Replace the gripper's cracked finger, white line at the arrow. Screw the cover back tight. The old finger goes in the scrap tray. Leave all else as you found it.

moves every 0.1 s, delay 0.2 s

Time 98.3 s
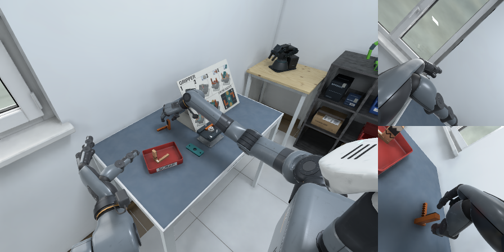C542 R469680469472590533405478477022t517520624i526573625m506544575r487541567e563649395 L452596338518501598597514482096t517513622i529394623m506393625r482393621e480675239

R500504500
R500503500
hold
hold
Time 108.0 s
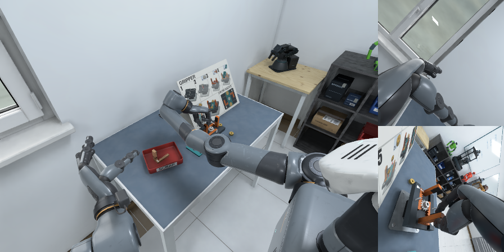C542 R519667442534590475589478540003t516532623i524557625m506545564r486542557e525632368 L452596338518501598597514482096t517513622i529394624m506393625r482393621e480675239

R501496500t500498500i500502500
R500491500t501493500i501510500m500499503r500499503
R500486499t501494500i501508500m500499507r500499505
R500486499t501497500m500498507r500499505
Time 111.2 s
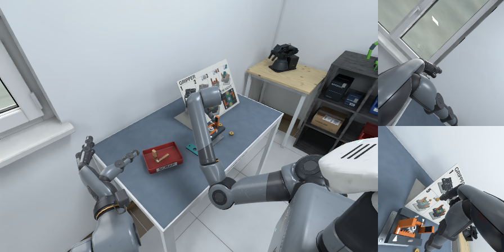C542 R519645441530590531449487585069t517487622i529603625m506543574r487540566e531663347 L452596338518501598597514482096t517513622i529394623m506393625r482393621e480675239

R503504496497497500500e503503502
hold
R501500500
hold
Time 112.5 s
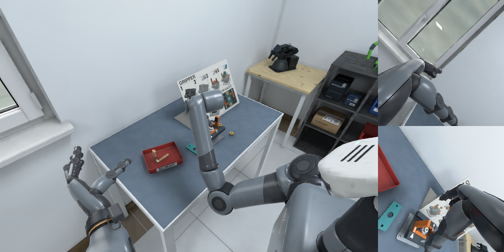C542 R509647431525592531435492575069t517487622i529603625m506543574r487540566e529667343 L448596328510501599598514490096t517513622i529394623m506393625r482393621e483675231

R503501503
hold
hold
hold
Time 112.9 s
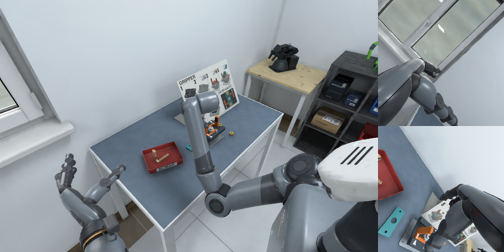C542 R506647430524592531433492574069t517487622i529603625m506543574r487540566e528667342 L447596325508501600599514492096t517513622i529394623m506393625r482393621e484675229

hold
hold
hold
hold
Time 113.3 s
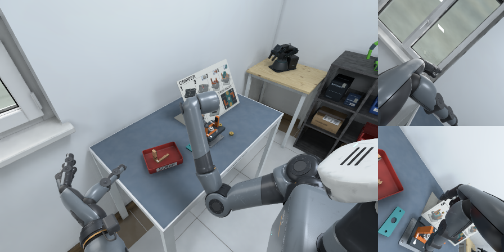C542 R507647429524592531433492574069t517487622i529603625m506543574r487540566e528667342 L447596325508501600599514492096t517513622i529394623m506393625r482393621e484675229

R497505497500499500500e505506501
R495513495499498500500e512513502
R496525497e521521502
R498535499e529527501
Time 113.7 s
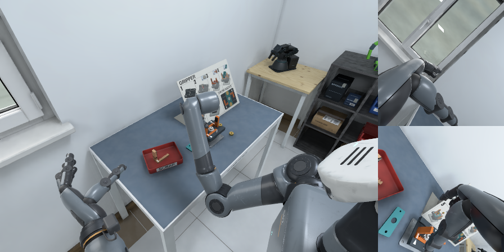C542 R506647429524592532433492574069t517487622i529603625m506543574r487540566e529668343 L447596325508501600599514492096t517513622i529394623m506393625r482393621e484675229

R500540500e533529500
R501540501e535527500
R500540500e536524501
R500540500e537521502
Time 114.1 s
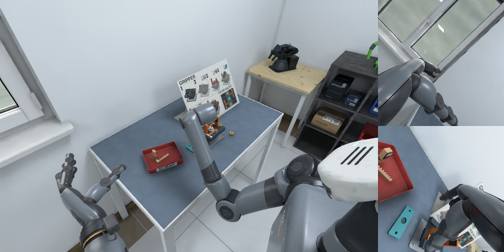C542 R505661428524592531432493573069t517487622i529603625m506543574r487540566e540679343 L447596325508501600599514492096t517513622i529394623m506393625r482393621e484675229

R500540500e538519503
R500538500e536515504
R500529500e527510503
R500517500e516505502
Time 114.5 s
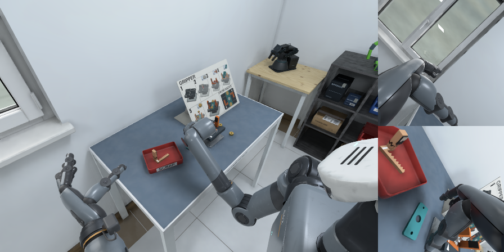C542 R505679428524592530432493573069t517487622i529603625m506543574r487540566e556688344 L447596325508501600599514492096t517513622i529394623m506393625r482393621e484675229

R500507500e507503501
hold
hold
hold
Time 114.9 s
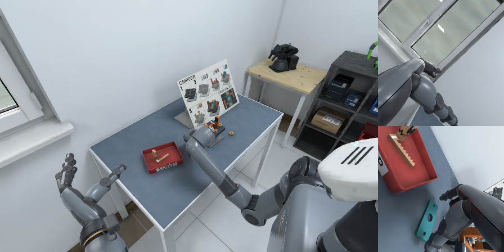C542 R505688428523592530432493573069t517487622i529603625m506543574r487540566e564691345 L447596325508501600599514492096t517513622i529394623m506393625r482393621e484675229

hold
R500500500
R500502500e505501502
R501504500e508501504
R501505500e509502505
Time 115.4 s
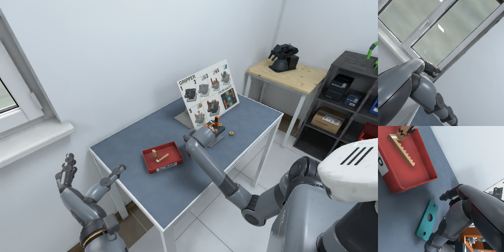C542 R504688428523593530432493573069t517487622i529603625m506543574r487540566e564691345 L447596325508501600599514492096t517513622i529394623m506393625r482393621e484675229

R501504500e509502506
R500505499e509501505
R500505500e509501505
R500505500500499500500e509501506
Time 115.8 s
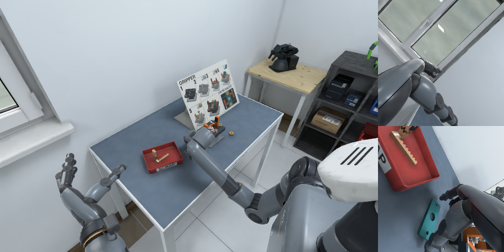C542 R505691427523593530432494573069t517487622i529603625m506543574r487540566e568692347 L447596325508501600599514492096t517513622i529394623m506393625r482393621e484675229

R500505500e509501506
R500505500e508500505
R500505500e508500505
R500504500e508500506
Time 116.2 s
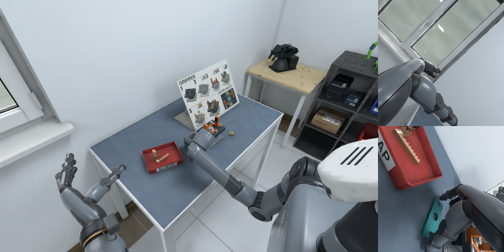C542 R505693427523593530432494573069t517487622i529603625m506543574r487540566e572692350 L447596325508501600599514492096t517513622i529394623m506393625r482393621e484675229

R500504500e508500506
R500504500e508500507
R500500500i500503499e499500499
hold
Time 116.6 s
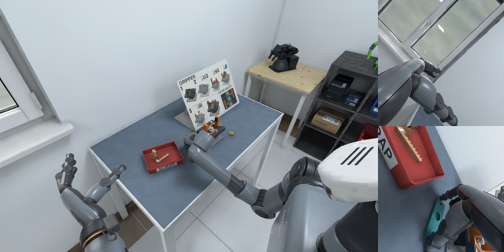C542 R505694427523592530432494573070t516487622i529603625m506543574r487540566e575692352 L447596325508501600599514492096t517513622i529394623m506393625r482393621e484675229

Rt501500500i500503499
R501500500
Ri500501500
Rt501500500i500499500
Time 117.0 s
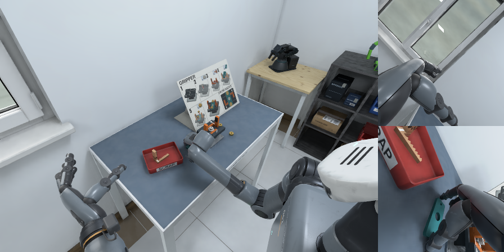C542 R505694427523593530432494573071t516487622i529606624m506543574r487540566e575692352 L447596325508501600599514492096t517513622i529394623m506393625r482393621e484675229

hold
hold
Ri500503499
Ri500504499
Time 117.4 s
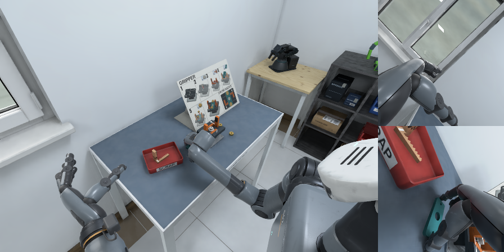C542 R505694427523593530432494573069t517487622i529602625m506543574r487540566e575692352 L447596325508501600599514492096t517513622i529394623m506393625r482393621e484675229

Ri500505498
Ri500503499
Ri500501500
hold
hold
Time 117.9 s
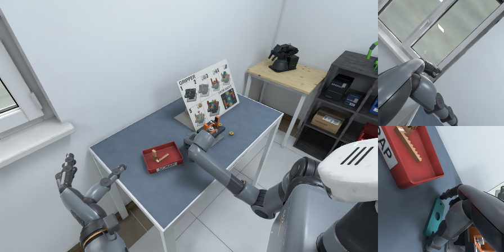C542 R505694427523593530432494573071t517487622i529606623m506543574r487540566e575692352 L447596325508501600599514492096t517513622i529394623m506393625r482393621e484675229

Rt500500499i500499500
Rt500509503i499493502
Rt500512502i499491501e504500503
R501501499i499492501e507500505
R501501499t500503501i499495500e508499506
Ri500496501e507499506
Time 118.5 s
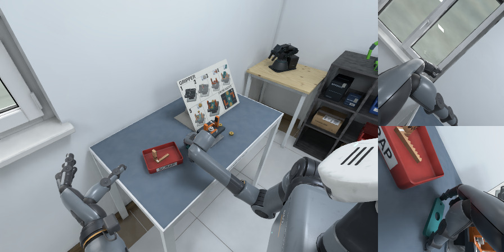C542 R505694427523593530432494573065t517491623i528600625m506543574r487540566e575692353 L447596325508501600599514492096t517513622i529394623m506393625r482393621e484675229

Rt501505502i499491502m500500498r500500498
Rt501510503i499487503m500500497r500500497
hold
Rt501512503i499487502m500500497r500500497
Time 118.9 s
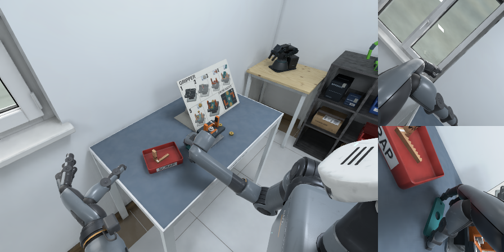C542 R505694427523593530432494573063t516492623i528600624m506543574r487540566e578692355 L447596325508501600599514492096t517513622i529394623m506393625r482393621e484675229

Rm500500497r500500497
Rm500500497
Rm500500497r500500497
hold
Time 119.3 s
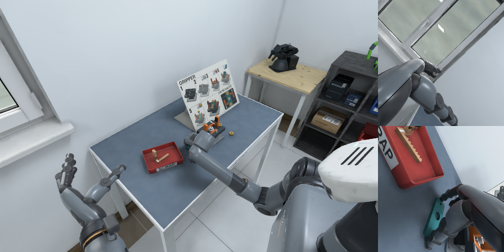C542 R505694427523593530432493573062t516493623i528598625m506543570r487540562e578692355 L447596325508501600599514492096t517513622i529394623m506393625r482393621e484675229

Rt502511502m500500497r500501497
hold
hold
R500500500m500501498r500501498
R500496501
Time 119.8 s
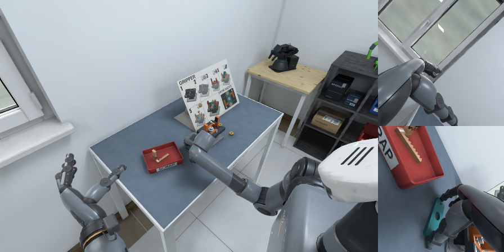C542 R505694427523593530432493573062t516493623i528598625m506543566r487541558e578692355 L447596325508501600599514492096t517513622i529394623m506393625r482393621e484675229

R500483501
R500467500
R500456499
R500451500
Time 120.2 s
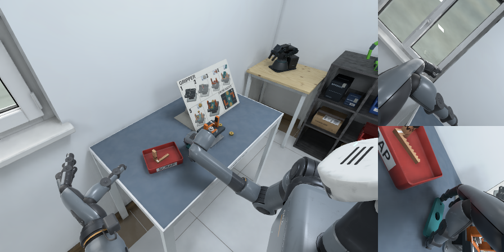C542 R505691427523593530432494573062t516492623i528598625m506544564r486542556e577691356 L447596325508501600599514492096t517513622i529394623m506393625r482393621e484675229

R502450502
R505452505
R513459514500501500500
R522468523
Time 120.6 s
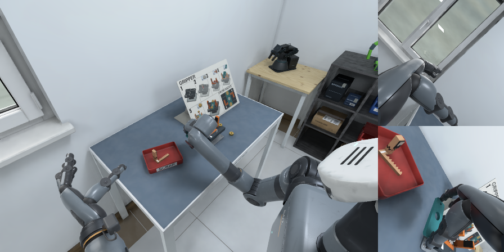C542 R505671428523592530431494573062t516492623i528597625m506544564r486542556e567686363 L447596325508501600599514492096t517513622i529394623m506393625r482393621e484675229

R530481530500501500500
R534494534500501500500
R533504534500502500500
R530512530
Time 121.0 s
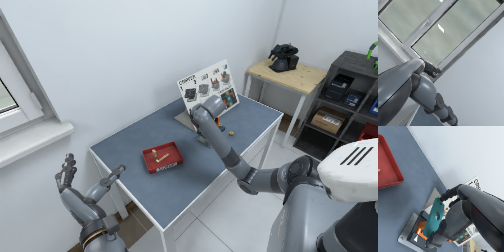C542 R514657437524592530432494573062t516492623i528597625m506544564r486542556e564681372 L447596325508501600599514492096t517513622i529394623m506393625r482393621e484675229

R519525519
R508534508
R502529502
R500518500501500500500
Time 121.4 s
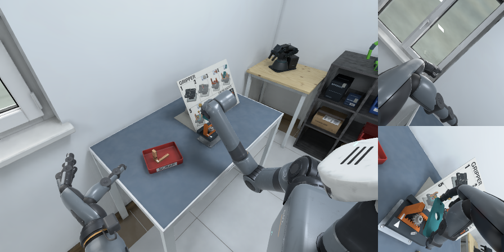C542 R526663449524593529434494575062t516492623i528597625m506544564r486542556e571682373 L447596325508501600599514492096t517513622i529394623m506393625r482393621e484675229

R500508500
hold
R500500499
hold
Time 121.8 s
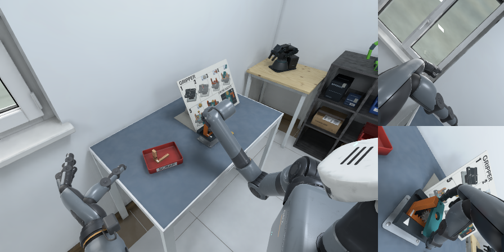C542 R527672450524592529434494575062t516492623i528597625m506544564r486542556e575685369 L447596325508501600599514492096t517513622i529394623m506393625r482393621e484675229

hold
hold
R499500500
R499502501501500499500
R499503500
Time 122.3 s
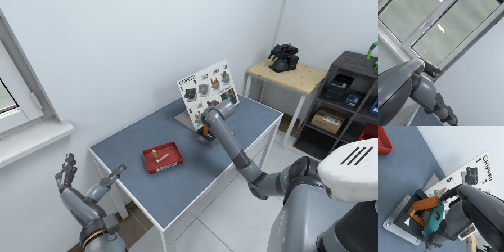C542 R527672450524592530434493575062t516492623i528597625m506544564r486542556e575686368 L447596325508501600599514492096t517513622i529394623m506393625r482393621e484675229

R500504500501500500500
R500505500
R500505500
R500505500
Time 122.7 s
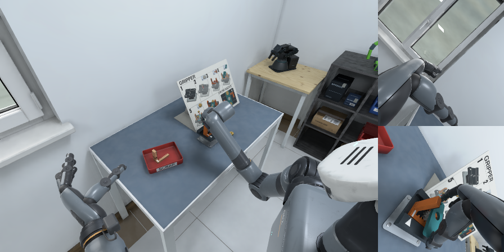C542 R527673450525592531434493574062t516492623i528597625m506544564r486542556e576686368 L447596325508501600599514492096t517513622i529394623m506393625r482393621e484675229

R500505500
R500505500
R500505500
R500505500
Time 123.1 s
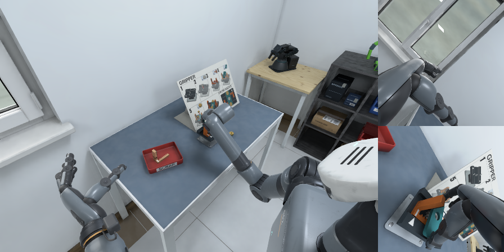C542 R527676450525592531434493574062t516492623i528597625m506544564r486542556e577687367 L447596325508501600599514492096t517513622i529394623m506393625r482393621e484675229

R500505500
hold
R500502500
hold
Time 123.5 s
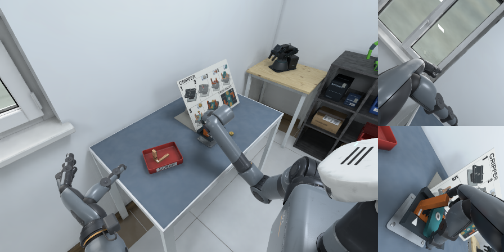C542 R527678450525592531434493575062t516492623i528597625m506544564r486542556e577687366 L447596325508501600599514492096t517513622i529394623m506393625r482393621e484675229

hold
Rt501506502i499494501
Rt501500500i500499500
Rt500499500i500501500
Rt500499500i500502500
R501500500t500499499i500502500
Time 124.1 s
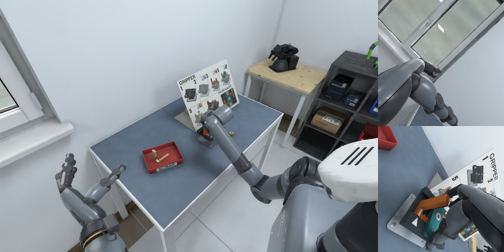C542 R526678450525592531434493575064t515491623i528598625m506544564r486542556e577687366 L447596325508501600599514492096t517513622i529394623m506393625r482393621e484675229

R500498500t500498500i500502500
R500494500t501496499i500505499m500499504r500499504
R500492500t501497499m500500506r500499505
R500492500m500500506r500500506
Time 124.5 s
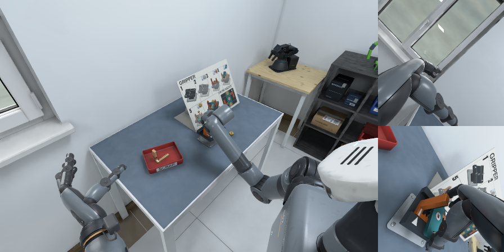C542 R527677450525592531434493574067t515489622i529601625m506544564r486542556e577687366 L447596325508501600599514492096t517513622i529394623m506393625r482393621e484675229

R500493500t501500500m500500506r500499506
R500495500m500500505r500499505
Rm500500504
Rr500500502
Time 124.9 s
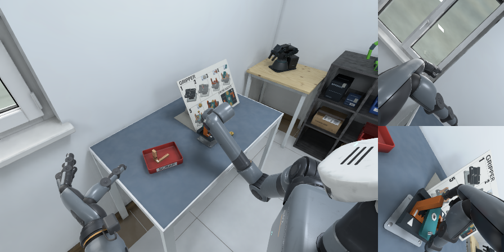C542 R527674450525592531434493574071t517487621i529605624m506544572r487541564e576687367 L447596325508501600599514492096t517513622i529394623m506393625r482393621e484675229

hold
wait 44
R501490500499499500500t500505502i500499501
R501479501498497501500t500514502i499494501
R504468505497494502500t500518502i499489501
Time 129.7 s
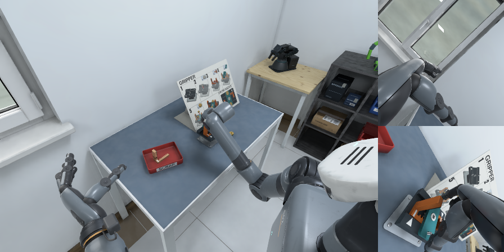C542 R527674450525592531434493574071t517487621i529605624m506544575r487541567e576686367 L447596325508501600599514492096t517513622i529394623m506393625r482393621e484675229

R508464511495491502500i499486501
R516474524491487503500t500510500i499488500
R522489536489483505500t500511500i499489500
R525500542488481506500t500514500i499489500
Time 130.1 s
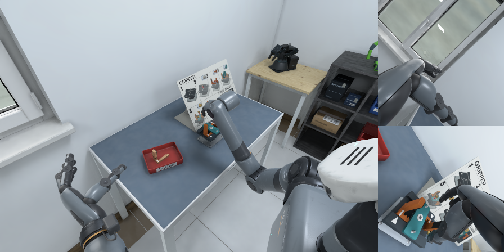C542 R528662453520594528428495569049t517503624i528594625m506544575r487541567e572681375 L447596325508501600599514492096t517513622i529394623m506393625r482393621e484675229

R525506541488481506500t500512500i499489500
R521516533491484505500t500503500
R516526524493487504500t500501499i500497499r500500499
R509535514495490503500t500497500i500498500r500499500
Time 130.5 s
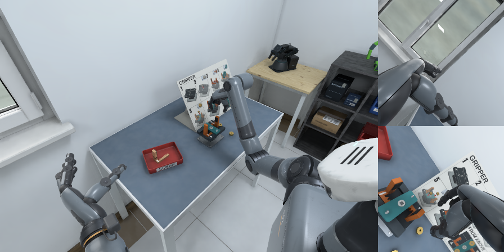C542 R538661469507599514412500547028t517517624i527580625m506544575r487541567e573669389 L447596325508501600599514492096t517513622i529394623m506393625r482393621e484675229

R504540506496493502500t500502500i500496500
R501542502497495502500t500501500i500497500
R501539501498496502500t500507499i499493499m500500498r500501498
R501529500498497501500t500501500i500499500m500500501r500501500
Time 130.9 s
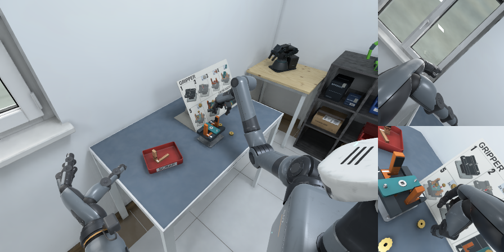C542 R542675476501600506405499533026t517517624i526575625m506544575r487540566e577666391 L447596325508501600599514492096t517513622i529394623m506393625r482393621e484675229

R500517499499498500500t500504499i500496499m500500499r500501500
R499507500t500499500i500502500m500500501r500500501
hold
R500499500500500500500i500503501
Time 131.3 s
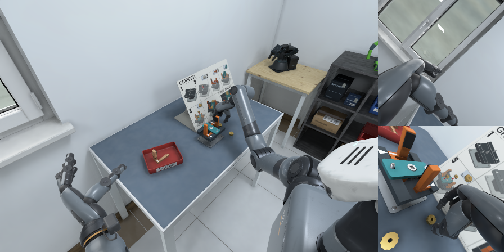C542 R542688476499600503404498528020t517521623i526571624m506544574r487541566e578669389 L447596325508501600599514492096t517513622i529394623m506393625r482393621e484675229

hold
R501500500
R501502499
R501504499
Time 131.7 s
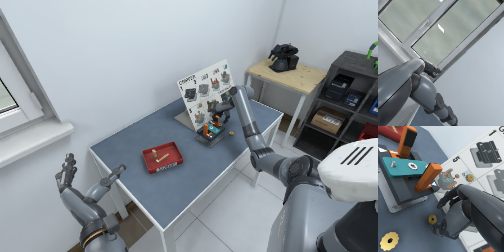C542 R542689476499600503404498528021t517520623i526573625m506544575r487541566e578669389 L447596325508501600599514492096t517513622i529394623m506393625r482393621e484675229

R501505500
R500505500
R500505499
R500505499
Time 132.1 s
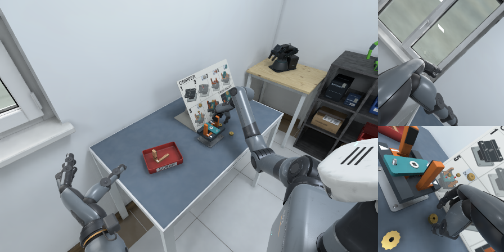C542 R542690475499600503404498528022t517520623i526573625m506544575r487541566e579670389 L447596325508501600599514492096t517513622i529394623m506393625r482393621e484675229

R500505500
R500506500
R500505500
R500505500
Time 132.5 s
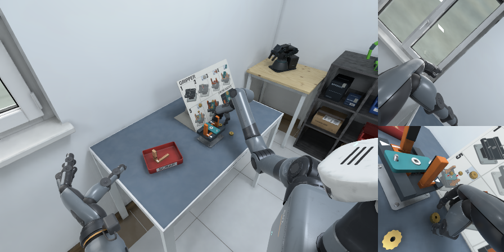C542 R542692475499600503404498528022t517520623i526573625m506544575r487540566e579670388 L447596325508501600599514492096t517513622i529394623m506393625r482393621e484675229

R500505500
R500505500
R500504500
R500500500
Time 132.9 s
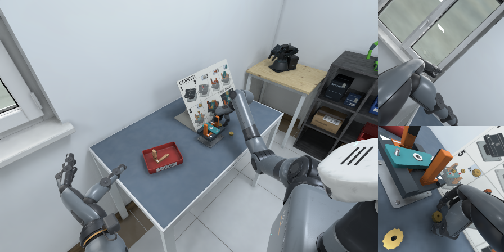C542 R542695475499600503404498528022t517520623i526573625m506544575r487540566e579671388 L447596325508501600599514492096t517513622i529394623m506393625r482393621e484675229

hold
hold
hold
hold
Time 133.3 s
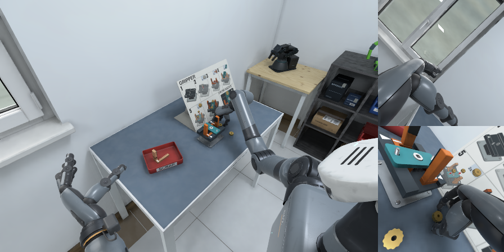C542 R542695475499600503404498528022t517520623i526573625m506544575r487540566e579671388 L447596325508501600599514492096t517513622i529394623m506393625r482393621e484675229

hold
Rt500505500i500495500
hold
Ri500494500
Rt500503501i500494500
Rt500503501i500494500
Rt500504500i500493499
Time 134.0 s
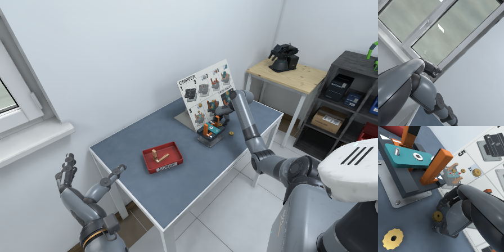C542 R542695475499600503404498528015t517524623i525569625m506544575r487540566e579671388 L447596325508501600599514492096t517513622i529394623m506393625r482393621e484675229

Rt500499500i500494500
R500501500t500505499i500496499
Rt500511497i499491497m500500498r500500498
Rt501517495i499486494m500500497r500500497
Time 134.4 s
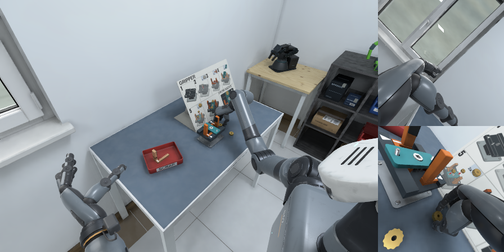C542 R542695475499600503404498528011t517526624i525563625m506544575r487540566e579671388 L447596325508501600599514492096t517513622i529394623m506393625r482393621e484675229

Rt502518495i499485494
Rm500500497r500500497
Rm500500497r500500497
Rt504516496m500500497
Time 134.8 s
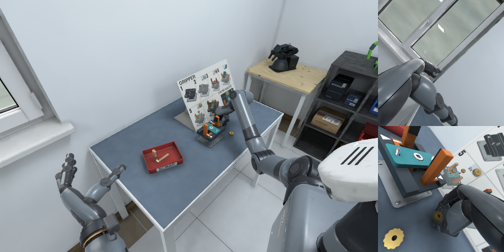C542 R543695475499600503404498528008t515528623i525562625m506544572r487541564e579671388 L447596325508501600599514492096t517513622i529394623m506393625r482393621e484675229

Rm500500497r500500497
R500499500
R500495500m500500497r500501497
R500481500500499500500
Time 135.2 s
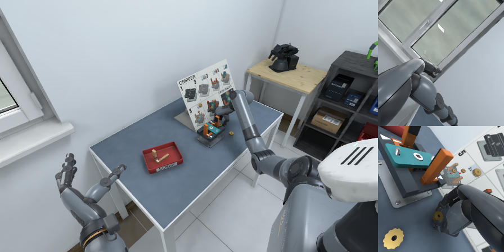C542 R543695475499600503404498528008t515528623i525562625m506544569r487541561e579671388 L447596325508501600599514492096t517513622i529394623m506393625r482393621e484675229

R500465500m500500497r500501498
R501455500500498500500
R500451499
R495451495500498500500t504516496m500501499r500501499
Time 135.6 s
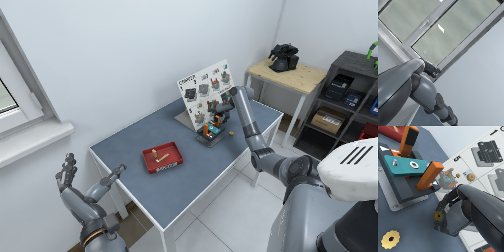C542 R542687476499600503404498527008t516528623i525562625m506544565r487542558e579669390 L447596325508501600599514492096t517513622i529394623m506393625r482393621e484675229

R487455490500497500500
R476468481500496500500
R467481474500494500500
R461492470500494500500e499508495
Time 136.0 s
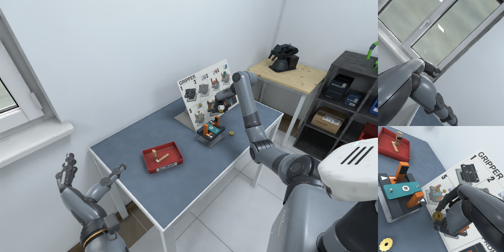C542 R540666473499600503403498523009t516528623i525562625m506545564r486543557e577661395 L447596325508501600599514492096t517513622i529394623m506393625r482393621e484675229

R462500470499494500500e514509496
R472516477499495500500e517512494
R483529486499496501500e510515490
R492528494
